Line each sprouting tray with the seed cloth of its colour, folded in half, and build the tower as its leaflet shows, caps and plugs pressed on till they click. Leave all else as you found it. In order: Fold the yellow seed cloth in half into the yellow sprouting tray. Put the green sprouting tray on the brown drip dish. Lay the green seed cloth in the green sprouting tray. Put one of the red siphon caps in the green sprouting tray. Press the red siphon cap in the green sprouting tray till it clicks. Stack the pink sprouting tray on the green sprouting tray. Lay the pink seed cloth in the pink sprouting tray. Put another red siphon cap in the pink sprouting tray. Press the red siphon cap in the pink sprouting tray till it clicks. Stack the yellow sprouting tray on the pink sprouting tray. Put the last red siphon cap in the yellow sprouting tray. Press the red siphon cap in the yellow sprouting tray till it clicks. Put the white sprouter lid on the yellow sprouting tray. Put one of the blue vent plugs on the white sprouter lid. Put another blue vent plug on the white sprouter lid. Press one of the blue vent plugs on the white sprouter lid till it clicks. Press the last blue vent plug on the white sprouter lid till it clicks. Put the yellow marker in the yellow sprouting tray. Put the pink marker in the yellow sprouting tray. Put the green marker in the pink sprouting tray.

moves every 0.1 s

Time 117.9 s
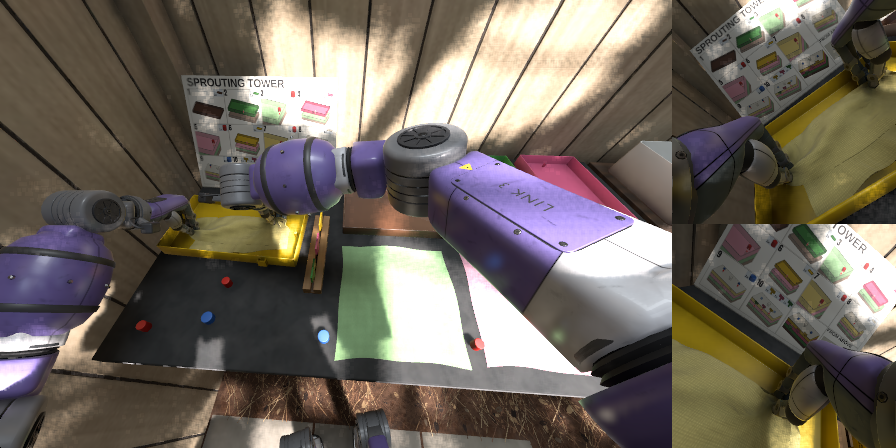C551 R458612351500600500510500599001t515530624i521545624m505548625r488547622e527544312 L407612340500600505489505401000t514459625i521447626m504452624r487452621e403581242

L500499500
L500497499
L500496500
L500494500
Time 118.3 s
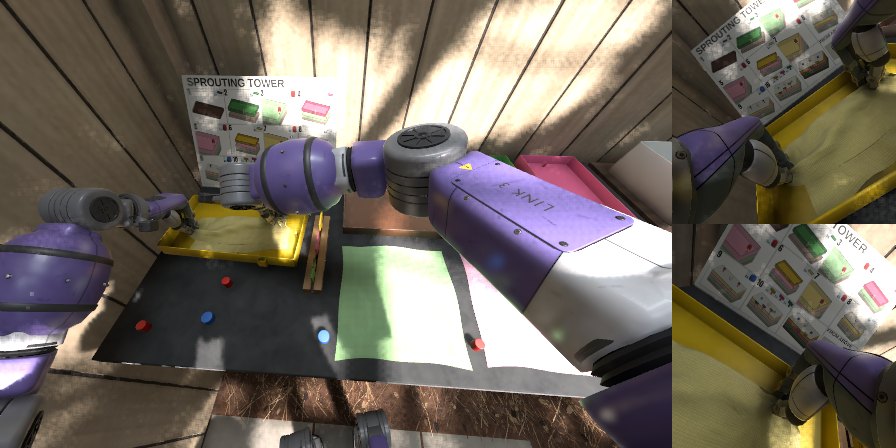C551 R458612351500600500510500599001t515530624i521545624m505547625r488547622e527544312 L408611340500600504489504401000t513459625i521447626m504452624r487452621e403581242

L500493500
L499493500
L499493500
L500494500
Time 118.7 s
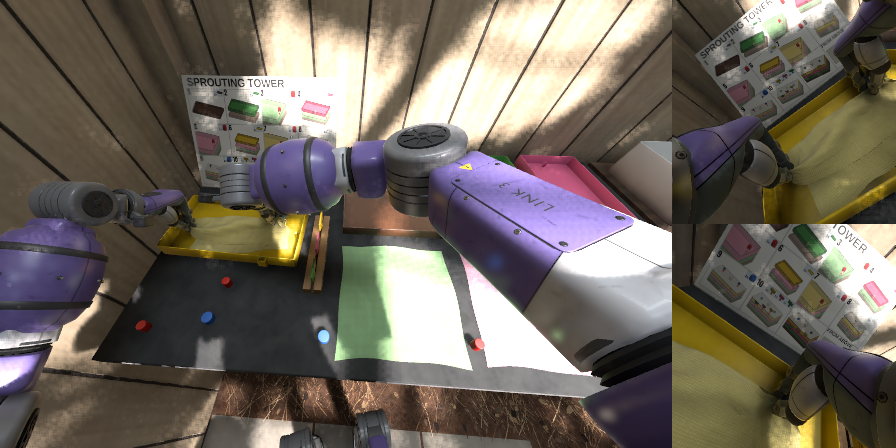C551 R458612351500600500510500599001t515530624i521545624m505547625r488547622e527544312 L407608340500600504489504401000t513459625i521447626m504452624r487452621e402580243

L500496500
hold
hold
hold
L501497502
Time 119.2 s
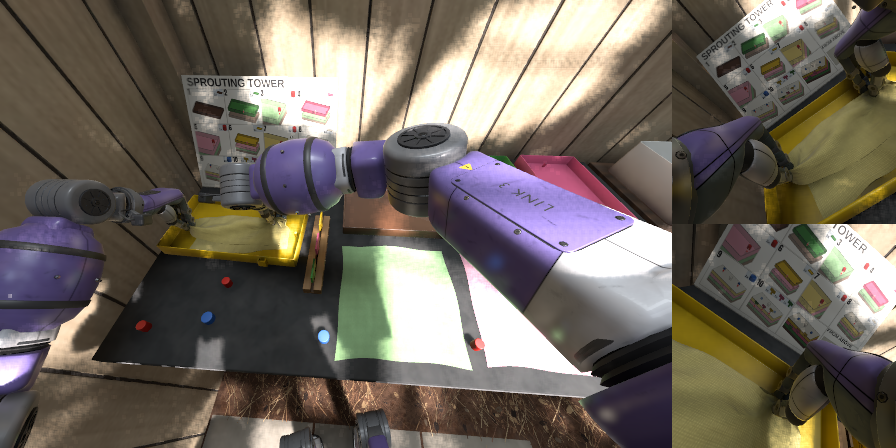C551 R458612351500600500510500599001t515530624i521545624m505547625r488547622e527544312 L407607340500600504489504401000t513459625i521447626m504452624r487452621e402580243

L502493504
L503492505
L503492505
L503491505499500500500
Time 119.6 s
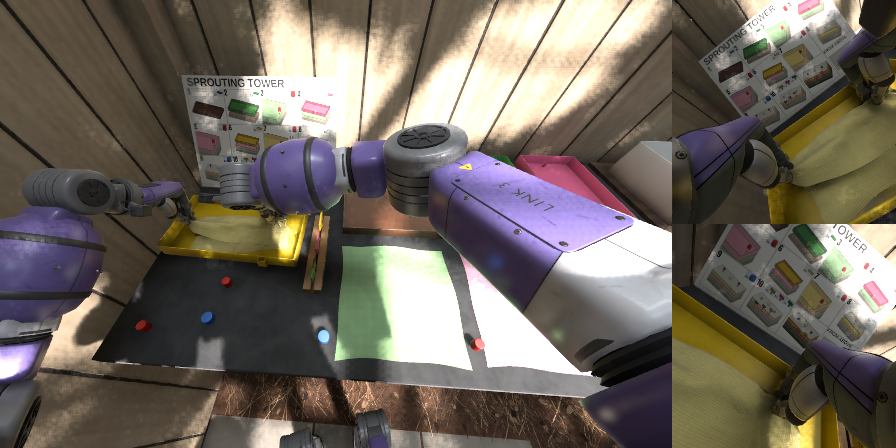C551 R458612351500600500510500599001t515530624i521545624m505547625r488547622e527544312 L409603342500600504489504401000t513459625i521447626m504452624r487452621e402579245

L503492504
L503492504
L502492505
L502494506
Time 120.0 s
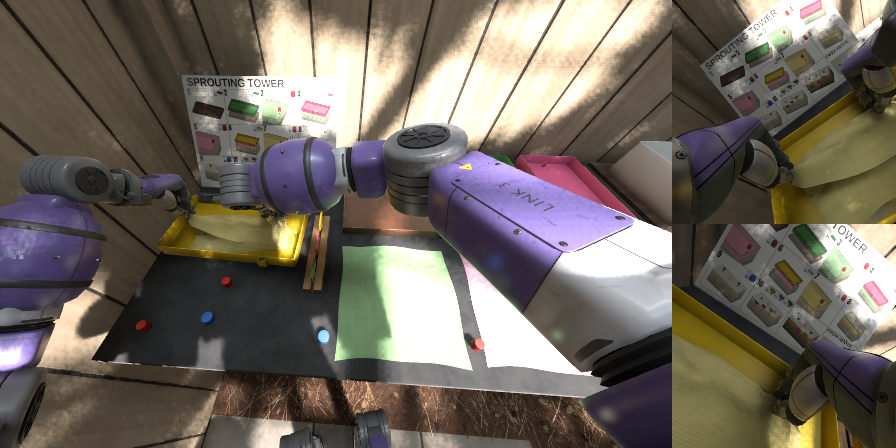C551 R458612351500600500510500599001t515530624i521545624m505547625r488547622e527544312 L410600343500600503489503401000t513459625i521447626m504452624r487452621e402577248

L502495507
L502496507
L502495506
L503495506
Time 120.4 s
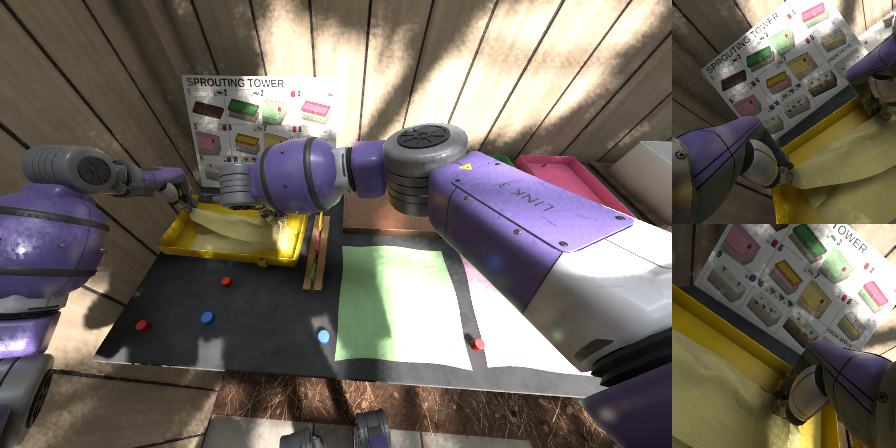C551 R458612351500600500510500599001t515530624i521545624m505547625r488547622e527544312 L411597346500600503489503401000t513459625i521447626m504452624r487452621e403576252

L503496507
L502496507
L502496507
L502496507
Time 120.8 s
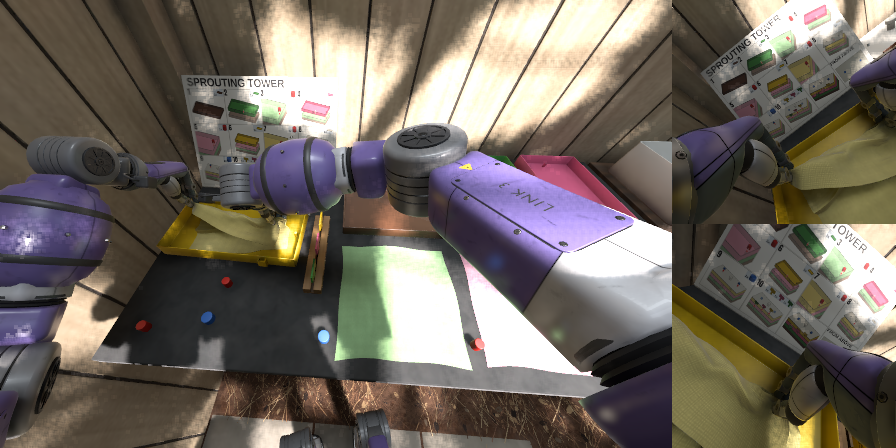C551 R458612351500600500510500599001t515530624i521545624m505547625r488547622e527544312 L412596349500600503489503401000t513459625i521447626m504452624r487452621e404575255

L502495506
L502497504
hold
hold
hold
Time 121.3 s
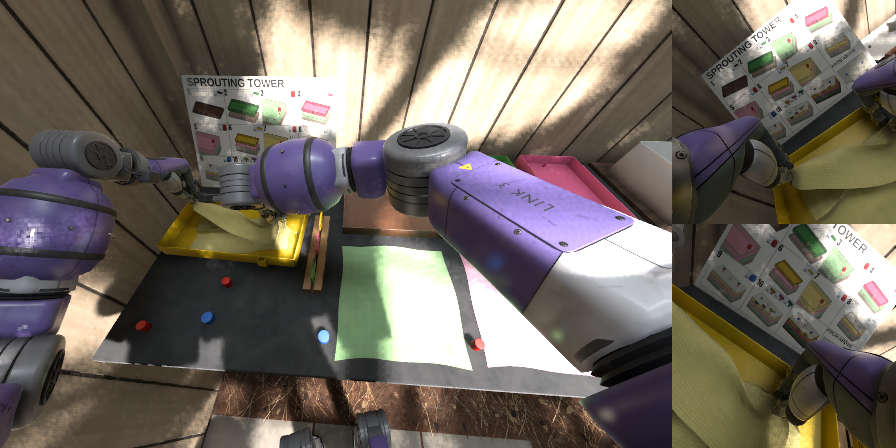C551 R458612351500600500510500599001t515530624i521545624m505547625r488547622e527544312 L412595351500600503489503401000t513459625i521447626m504452624r487452621e405574257

R500499498 L499496499
R500497496 L499492498501500500500
R499495495 L500490497
R499493495 L501491496501500500500
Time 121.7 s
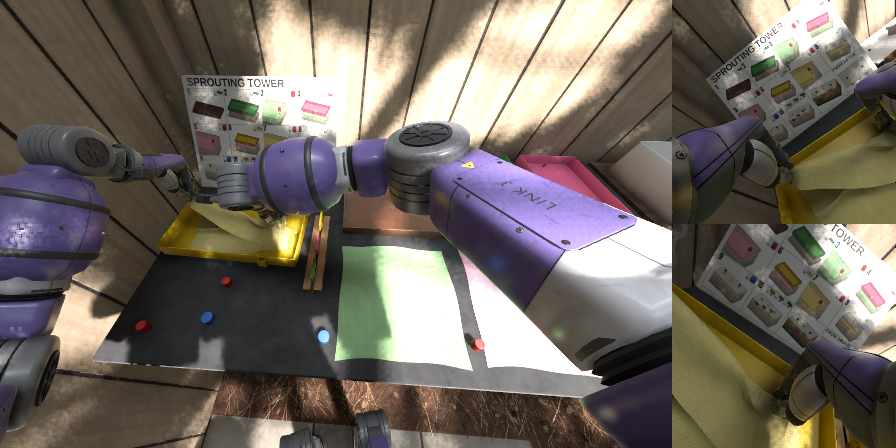C551 R458611350500600500510500599001t515530624i521545624m505548625r488547622e528543312 L412591350500600504489504401000t513459625i521447626m504452624r487452621e404573256

R499493495 L500490497
R499494495 L500490497
R499494496 L500491497501500500500
R499494495 L500491497
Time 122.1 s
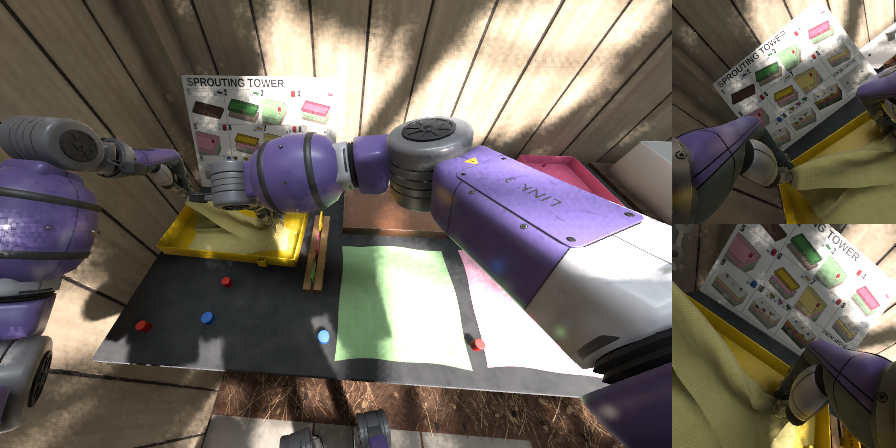C551 R457608347500600500510500599001t515530624i521545624m505548625r488547622e528542312 L412587348500600506489506401000t513459625i521447626m504452624r487452621e403573256

R499494495 L500491497
R500495495 L500490497501500500500
R499495495 L500490497
R499494496501500500500 L500491497
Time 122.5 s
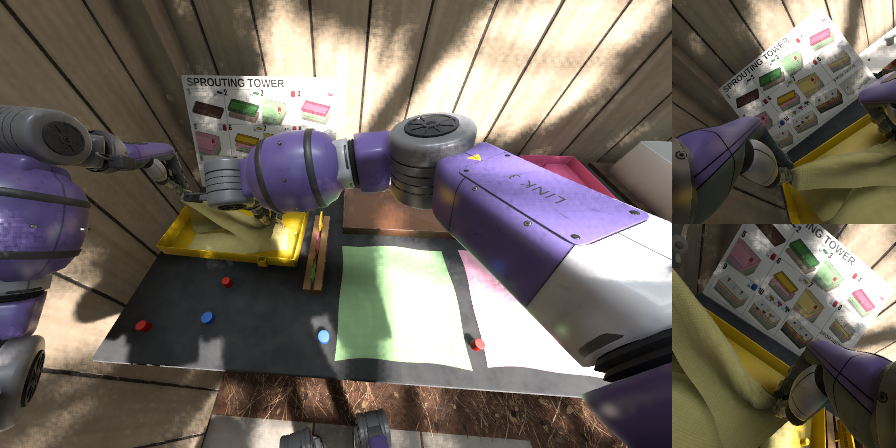C551 R457606345500600500510500599001t515530624i521545624m505548625r488547622e528541312 L412583347500600507489507401000t513459625i521447626m504452624r487452621e402572255

R499494495 L499491497
R500494495 L499491497
R500494495 L500491497
R499494495 L500492497
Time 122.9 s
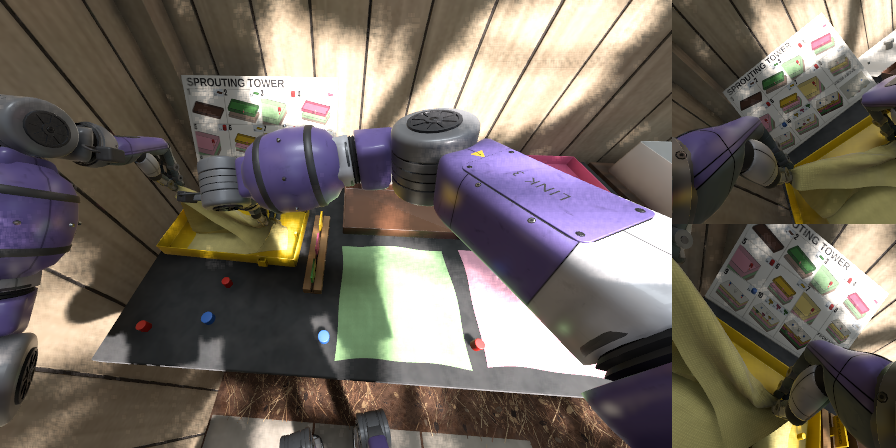C551 R457603343500600501510499599001t515530624i521545624m505548625r488547622e529540313 L412580346500600507489507401000t513459625i521447626m504452624r487452621e401570256

R499494496 L500492497
R499494496 L500492497
R500494495 L500491497
R500494495 L499491498
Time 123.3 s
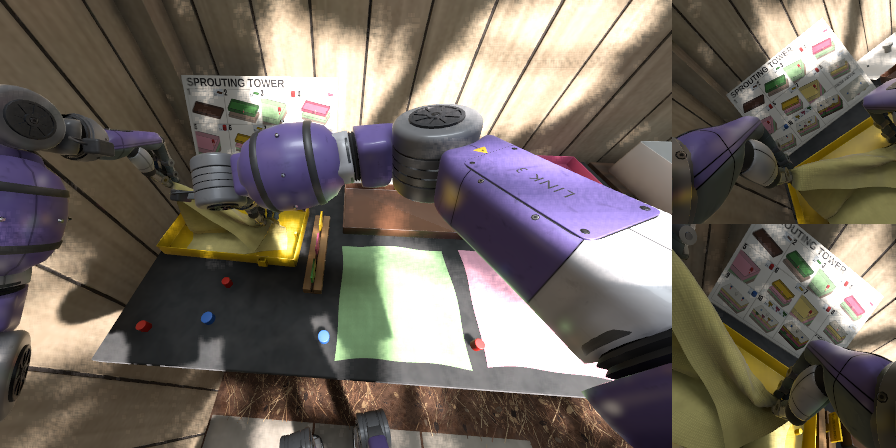C551 R457601341500600501510499599001t515530624i521545624m505548625r488547622e529539313 L412576345500600507489507401000t513459625i521447626m504452624r487452621e400569256

R500494495e499493501 L499492498
R499494495 L500492497
R499494495 L500491497
R500494495 L500491497
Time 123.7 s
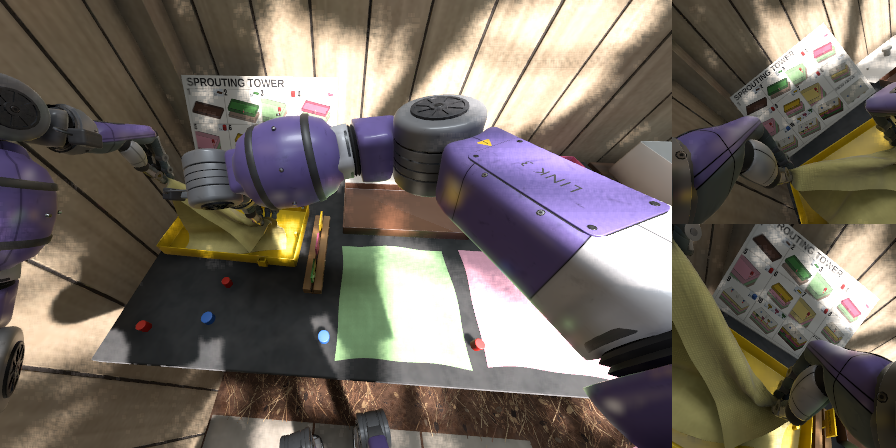C551 R456597339500600501510499599002t515530624i521545624m505548625r488547622e529536313 L412572343500600507489507401000t513459625i521447626m504452624r487452621e400568256

R500494495 L499491497
R499494495 L499492497
hold
hold
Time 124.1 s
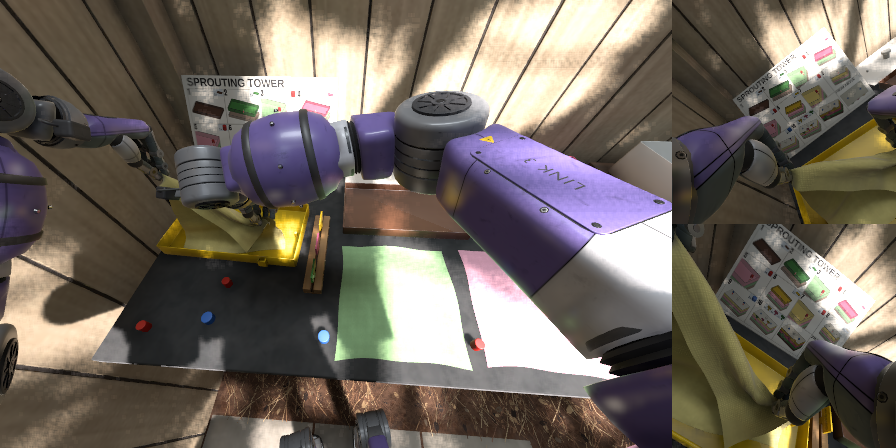C551 R456596337500600501510499599002t515530624i521545624m505548625r488547622e529535313 L412569342500600507489507401000t513459625i521447626m504452624r487452621e399566257

L500500500
hold
hold
L500500503501499500500
L501500507
